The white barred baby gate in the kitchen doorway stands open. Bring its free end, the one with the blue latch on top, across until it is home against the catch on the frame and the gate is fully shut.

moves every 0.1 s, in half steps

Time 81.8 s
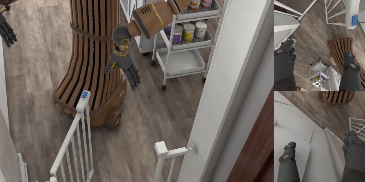C549 R350807597500600500588500452126t500425645i523574647m500574647r477574647e390770669 L498794526500600500412500548126t500576645i523426647m500426647r477426647e566697560

hold
L495500497498498500500
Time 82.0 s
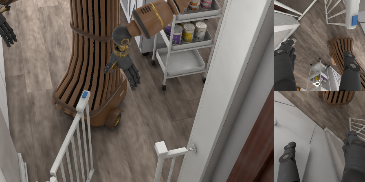C549 R350807597500600500588500452126t500425645i523574647m500574647r477574647e390770669 L498794526500600500412500548126t500576645i523426647m500426647r477426647e566697560

L485500492496496499500
L478502491496496501500
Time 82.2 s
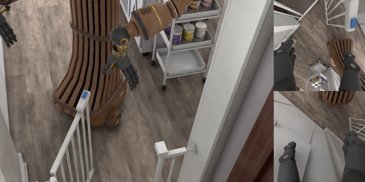C549 R350807597500600500588500452126t500425645i523574647m500574647r477574647e390770669 L496794525500600499412501547126t500576645i523426647m500426647r477426647e566707565

L473502492496496501500
L468504488494494499500
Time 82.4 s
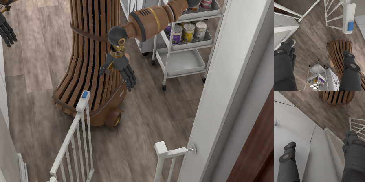C549 R350807597500600500588500452126t500425645i523574647m500574647r477574647e390770669 L492795523500600497411501545126t500576645i523426647m500426647r477426647e564718571

L461506483492492498500
L455506481492490498500
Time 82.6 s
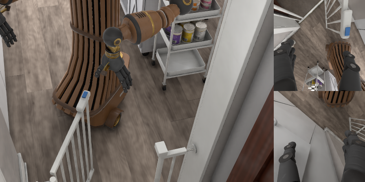C549 R350807597500600500588500452126t500425645i523574647m500574647r477574647e390770669 L488796521500600494409503542126t500576645i523426647m500426647r477426647e557732576

L453506481492490500500
L446512477492490500500
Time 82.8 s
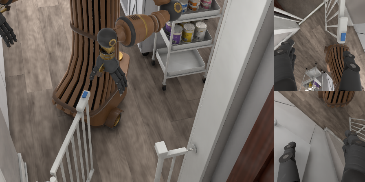C549 R350807597500600500588500452126t500425645i523574647m500574647r477574647e390770669 L482796519500600491408504538126t500576645i523426647m500426647r477426647e548744580

L440516476490490500500
L434520474488488499500
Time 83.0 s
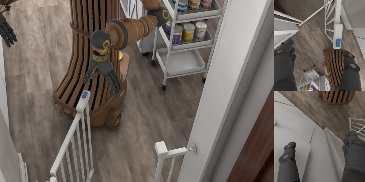C549 R350807597500600500588500452126t500425645i523574647m500574647r477574647e390770669 L477798517500599489407504535126t500576645i523426647m500426647r477426647e535755584

L433530472488486499500
L436540475486486499500
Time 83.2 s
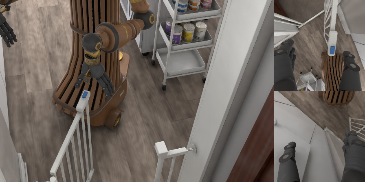C549 R350807597500600500588500452126t500425645i523574647m500574647r477574647e390770669 L468802513502599483404506529126t500576645i523426647m500426647r477426647e521764588

L451542480486486499500
L472536489490490500500
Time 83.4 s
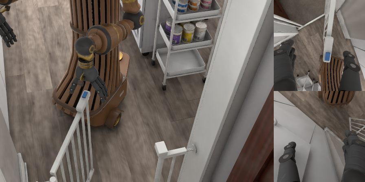C549 R350807597500600500588500452126t500425645i523574647m500574647r477574647e390770669 L463807511503598479403508524126t500576645i523426647m500426647r477426647e509768592

L489520495
L498506500498498500500
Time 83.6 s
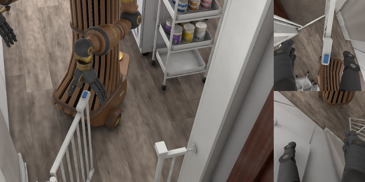C549 R350807597500600500588500452126t500425645i523574647m500574647r477574647e390770669 L462808510503598478403508523126t500576645i523426647m500426647r477426647e506769593

hold
hold
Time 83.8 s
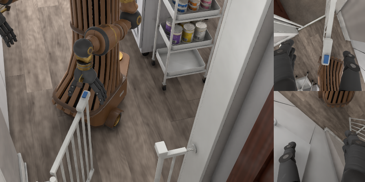C549 R350807597500600500588500452126t500425645i523574647m500574647r477574647e390770669 L462808510504597478403509522126t500576645i523426647m500426647r477426647e506769594

L502524500
L502548500
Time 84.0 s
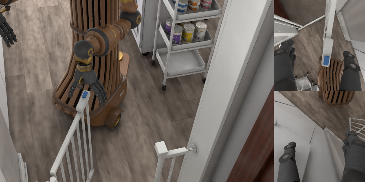C549 R350807597500600500588500452126t500425645i523574647m500574647r477574647e390770669 L462812510504597478403509522126t500576645i523426647m500426647r477426647e506769594

L504560501
L511560498
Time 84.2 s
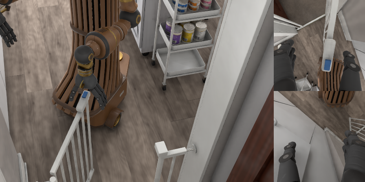C549 R350807597500600500588500452126t500425645i523574647m500574647r477574647e390770669 L463819510504598478403509522126t500576645i523426647m500426647r477426647e505769596

L526546496
L539526491
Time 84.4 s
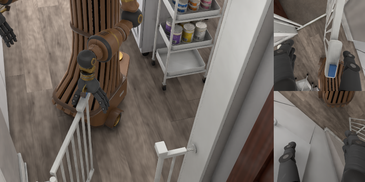C549 R350807597500600500588500452126t500425645i523574647m500574647r477574647e390770669 L466823509504597478403509522126t500576645i523426647m500426647r477426647e507769596

L551506483499508494500
L562494473499518487500
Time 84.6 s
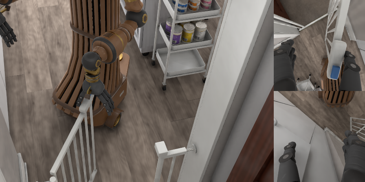C549 R350807597500600500588500452126t500425645i523574647m500574647r477574647e390770669 L470824508505597478404510525126t500577644i523426647m500426647r477426647e513767594

L572490464500524484500
L578488455499526479500
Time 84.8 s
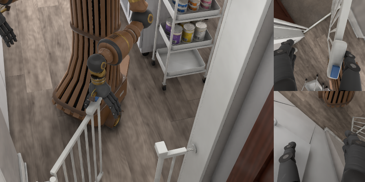C549 R350807597500600500588500452126t500425645i523574647m500574647r477574647e390770669 L478823504509597477407516533126t500577644i523426647m500426647r477426647e519765590

L578486449497528479500t500498501
L573486445497530479500
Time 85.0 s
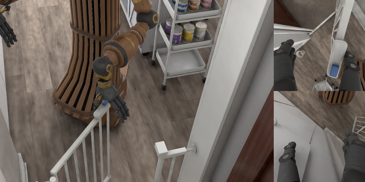C549 R350807597500600500588500452126t500425645i523574647m500574647r477574647e390770669 L489821497515595474415526545126t500576645i523426647m500426647r477426647e524762586

L567486442494528480500
L564488439494528480500
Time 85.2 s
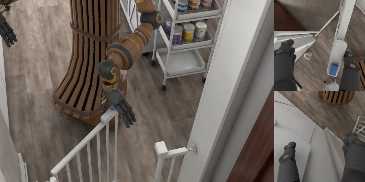C549 R350807597500600500588500452126t500425645i523574647m500574647r477574647e390770669 L497820490519594470422533554126t500576645i523426647m500426647r477426647e528759582

L561488434492528482500
L557488431490528481500
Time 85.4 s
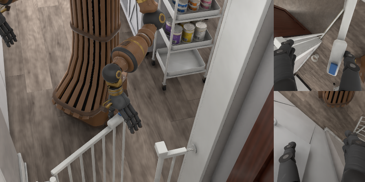C549 R350807597500600500588500452126t500425645i523574647m500574647r477574647e390770669 L503818482522591465431540561126t500576645i523426647m500426647r477426647e531756578

L551488430490530481500
L545488431490530483500
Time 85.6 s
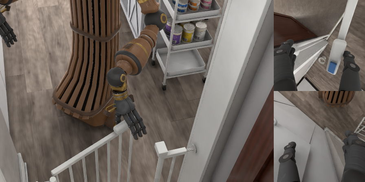C549 R350807597500600500588500452126t500425645i523574647m500574647r477574647e390770669 L509817474524588460442547567126t500576645i523426647m500426647r477426647e533755575

L540488427487528485500
L535490428485528484500
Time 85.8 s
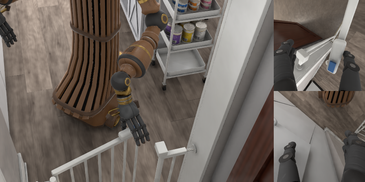C549 R350807597500600500588500452126t500425645i523574647m500574647r477574647e390770669 L512816468525586455449551569126t500576645i523426647m500426647r477426647e533753572

L530490433487526487500
L524492440488524489500
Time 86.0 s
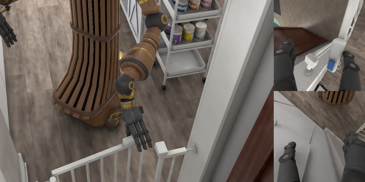C549 R350807597500600500588500452126t500425645i523574647m500574647r477574647e390770669 L516815459524581447462558572126t500575645i523426647m500426647r477426647e533752569

L516494448490520491500t500501500
L512494460492516492500
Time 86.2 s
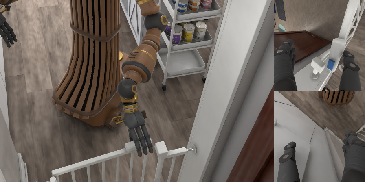C549 R350807597500600500588500452126t500425645i523574647m500574647r477574647e390770669 L518814453522579442469562572126t500576645i523426647m500426647r477426647e532751567

L508494465491514494500
L507496469493512496500
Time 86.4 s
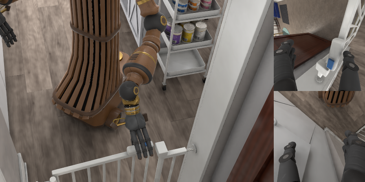C549 R350807597500600500588500452126t500425645i523574647m500574647r477574647e390770669 L519814449521576439474564572126t500576645i523426647m500426647r477426647e532751565

L506496475493510496500t500499500
L505498481495508497500
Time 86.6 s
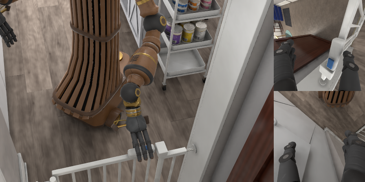C549 R350807597500600500588500452126t500425645i523574647m500574647r477574647e390770669 L519814447520575437478566571126t500576645i523426647m500426647r477426647e531751564

L502498490
hold
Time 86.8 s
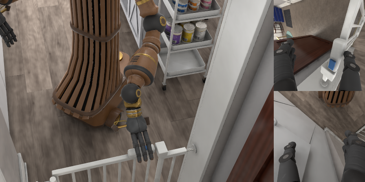C549 R350807597500600500588500452126t500425645i523574647m500574647r477574647e390770669 L519814446519575436479567571126t500577644i523426647m500426647r477426647e531751564

hold
hold
L492492527502500500500t500497501
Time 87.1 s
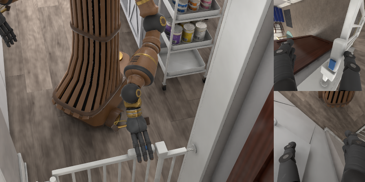C549 R350807597500600500588500452126t500425645i523574647m500574647r477574647e390770669 L519813446519574436479567571126t500577644i523426647m500426647r477426647e531751564

L483482554506500501500
L481468572510500502500t500499500
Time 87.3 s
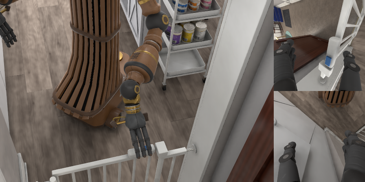C549 R350807596500600500588500452126t500425645i523574647m500574647r477574647e390770669 L518812451519576438478565573126t500575645i523426647m500426647r477426647e535750567

L478456577511500505500
L478448575511500505500t500501500
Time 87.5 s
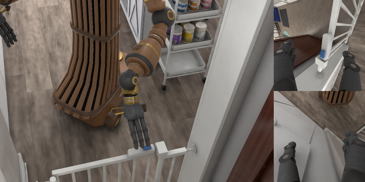C549 R350807597500600500588500452126t500425645i523574647m500574647r477574647e390770669 L516808458518578440478563574126t500575645i523426647m500426647r477426647e542746571

L480444567512500503500
L483446556510500502500
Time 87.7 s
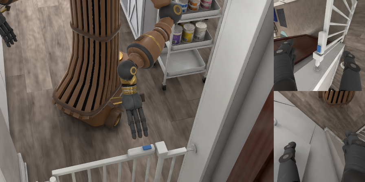C549 R350807597500600500588500452126t500425645i523574647m500574647r477574647e390770669 L513801468517581443477559577126t500576645i523426647m500426647r477426647e549741572

L488456542508500502500
L493474523
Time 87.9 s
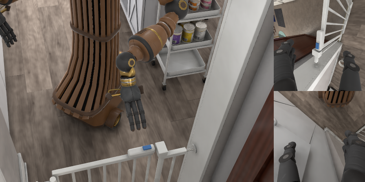C549 R350807597500600500588500452126t500425645i523574647m500574647r477574647e390770669 L512796473516582445477557579126t500576645i523426647m500426647r477426647e554735572

hold
hold
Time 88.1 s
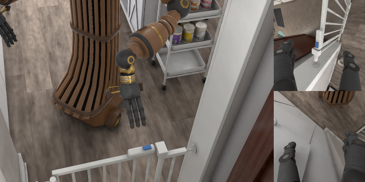C549 R350807597500600500588500452126t500425645i523574647m500574647r477574647e390770669 L511795473516582446476557579126t500576645i523426647m500426647r477426647e554734571

hold
hold
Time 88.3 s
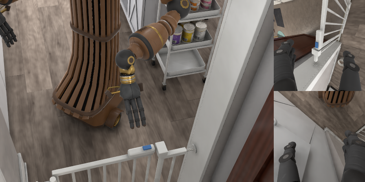C549 R350807597500600500588500452126t500425645i523574647m500574647r477574647e390770669 L511795473516583446476556579126t500576645i523426647m500426647r477426647e554734571

hold
hold
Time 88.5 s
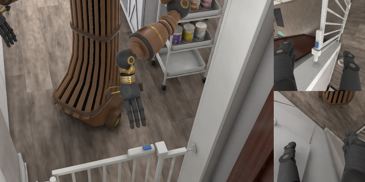C549 R350807597500600500588500452126t500425645i523574647m500574647r477574647e390770669 L511795473516583446476556579126t500576645i523426647m500426647r477426647e554734571

hold
hold
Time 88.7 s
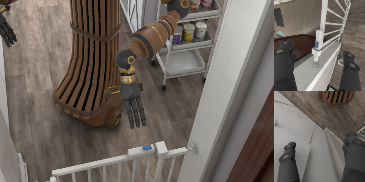C549 R350807597500600500588500452126t500425645i523574647m500574647r477574647e390770669 L511795473516583446476556579126t500576645i523426647m500426647r477426647e554734571

hold
hold
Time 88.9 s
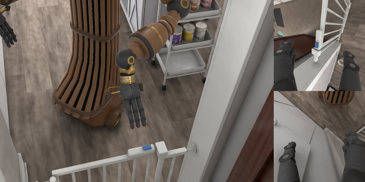C549 R350807597500600500588500452126t500425645i523574647m500574647r477574647e390770669 L511795473516583446476556579126t500576645i523426647m500426647r477426647e554734571

done
